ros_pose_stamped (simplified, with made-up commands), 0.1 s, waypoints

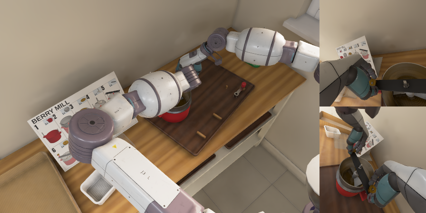R 826 -3 178, -1 -1 -100, 38 92 -1, 23, tips 21 35 153, 34 78 154, 9 78 154. L 723 179 178, 0 0 -100, -53 -85 0, 22, tips 22 -36 153, 34 -78 154, 9 -80 154. Base. Camera 65 381 1146, 54 -17 -82, -32 -95 -2
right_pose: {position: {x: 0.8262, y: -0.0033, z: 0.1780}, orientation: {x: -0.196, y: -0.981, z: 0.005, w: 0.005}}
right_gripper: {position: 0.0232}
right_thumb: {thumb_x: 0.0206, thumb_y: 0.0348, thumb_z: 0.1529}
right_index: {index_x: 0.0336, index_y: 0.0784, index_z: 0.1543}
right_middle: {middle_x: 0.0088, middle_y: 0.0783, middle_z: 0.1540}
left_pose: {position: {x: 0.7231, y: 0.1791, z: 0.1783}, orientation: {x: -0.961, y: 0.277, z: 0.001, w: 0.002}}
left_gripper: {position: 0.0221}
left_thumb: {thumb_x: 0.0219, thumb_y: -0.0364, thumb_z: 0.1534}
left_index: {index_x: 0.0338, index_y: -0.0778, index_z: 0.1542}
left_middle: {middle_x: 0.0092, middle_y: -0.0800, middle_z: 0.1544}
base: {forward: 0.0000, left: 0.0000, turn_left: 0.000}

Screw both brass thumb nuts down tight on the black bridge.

right_pose: {position: {x: 0.8259, y: -0.0031, z: 0.1788}, orientation: {x: -0.373, y: -0.928, z: 0.004, w: 0.001}}
right_gripper: {position: 0.0076}
right_thumb: {thumb_x: 0.0216, thumb_y: 0.0390, thumb_z: 0.1521}
right_index: {index_x: 0.0336, index_y: 0.0754, index_z: 0.1533}
right_middle: {middle_x: 0.0088, middle_y: 0.0753, middle_z: 0.1530}
left_pose: {position: {x: 0.7238, y: 0.1799, z: 0.1788}, orientation: {x: -0.895, y: 0.445, z: -0.001, w: -0.001}}
left_gripper: {position: 0.0082}
left_thumb: {thumb_x: 0.0214, thumb_y: -0.0426, thumb_z: 0.1519}
left_index: {index_x: 0.0336, index_y: -0.0768, index_z: 0.1539}
left_middle: {middle_x: 0.0092, middle_y: -0.0766, middle_z: 0.1533}
base: {forward: -0.0002, left: 0.0004, turn_left: 0.000}
